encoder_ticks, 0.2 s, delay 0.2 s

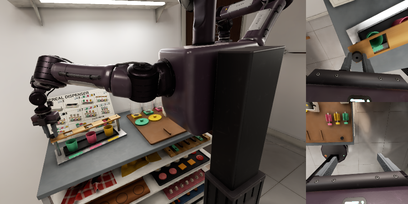R joints 7 144 -8 102 -77 53 97, 361 -468 1210, 0 0 -100, 7 -100 0, 110. L joints 109 55 -137 50 -72 28 -115, 514 581 946, 0 0 -100, -35 -94 0, 26. Torso joints 743. Base. Camera -353 398 1355, 84 -40 -36, -46 -89 -8
2129,3689,1959,3210,1166,2648,3152,110,3289,2674,492,2617,1226,2364,736,26,743,0,0,2048

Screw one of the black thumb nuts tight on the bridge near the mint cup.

2129,3689,1959,3210,1166,2648,3152,110,3290,2679,494,2626,1227,2358,741,21,743,0,0,2048
